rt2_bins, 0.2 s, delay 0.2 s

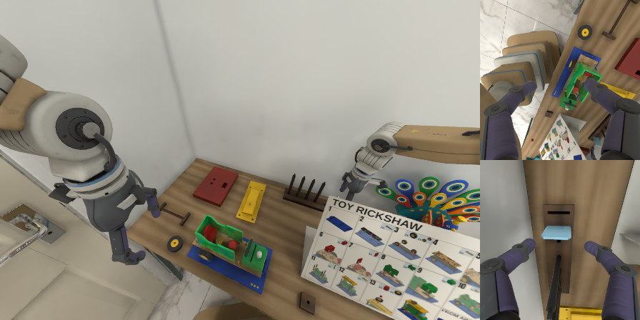R 439 -474 866, 7 -4 -100, -84 53 -8, 67, tips 0 -42 146, 0 42 146. L 270 151 1096, 0 -1 -100, 100 -8 0, 65, tips 0 42 146, 0 -40 147. Base. Head -7 41. Camera 103 -12 1410, 75 -9 -66, -12 -99 0

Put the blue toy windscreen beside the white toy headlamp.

0 131 127 117 127 129 132 137 128 132 127 128 123 127 128 128 128 128 128 128 122 128 128 128 128 128 128 128 128 128 128 128
